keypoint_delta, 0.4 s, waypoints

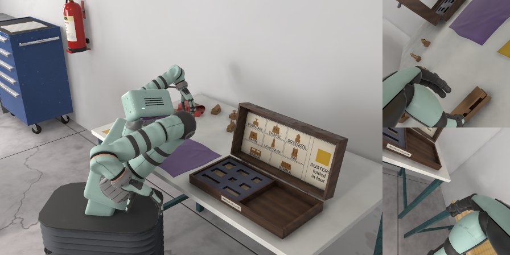R -160 768 1039, 0 100 0, 100 0 -10, 81, tips 13 -10 103, 18 89 104, 3 90 105. L -41 886 2050, 0 100 0, -69 0 73, 40, tips 13 -13 104, 18 -66 105, 4 -67 105. Base. Camera 953, -1 43 90, 100 3 0

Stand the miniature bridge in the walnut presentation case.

R500500500500499500500499500 L497525500508499489490499509t500498501i500502501m500502500 B500500500
